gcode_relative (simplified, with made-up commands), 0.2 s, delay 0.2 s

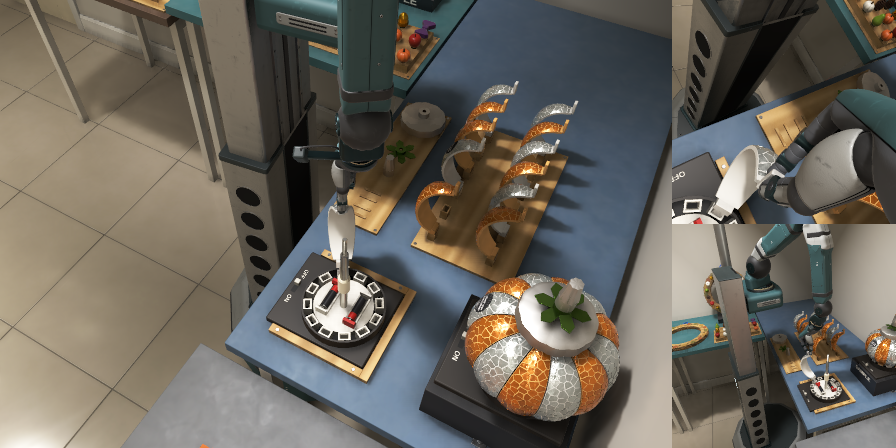R 181 -260 193, 3 -30 -95, -32 90 -30, 0, tips 15 38 125, 16 54 126, 6 45 63. Base. Camera 419 -863 978, -23 56 -79, 92 38 0

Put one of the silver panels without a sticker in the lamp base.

G91 G1 X6.2 Y-12.4 Z-0.2
